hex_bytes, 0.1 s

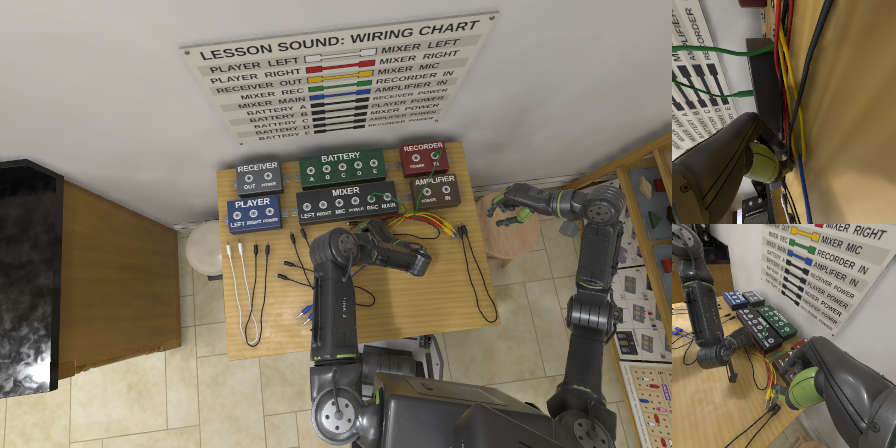R 393 888 208, -33 90 -28, -67 -1 74, 6, tips 15 32 124, 15 62 126, 6 43 74, -10 40 66, -22 39 60. L 63 1132 206, -79 61 -6, 10 3 -100, 0, tips 15 -35 124, 17 -49 125, 6 -44 69, -9 -40 61, -21 -40 55. Base. Camera 1965, 0 98 21, 100 0 0

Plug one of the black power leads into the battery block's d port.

800800800800800800F11800800800800800800800800800800800800800800800800800800800800800FFE7FD7F47FF80080E8008008007F48008008008007EC7EF800800800
